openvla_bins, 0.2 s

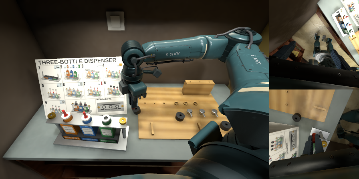R -6 55 494, 0 75 67, 45 60 -67, 8. L -381 -5 18, 0 75 66, 82 -38 43, 110. Base. Head -35 41. Camera 550, 0 -75 -66

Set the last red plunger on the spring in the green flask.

92 133 111 128 128 128 16 128 128 128 128 128 128 255 128 128 128 128 128
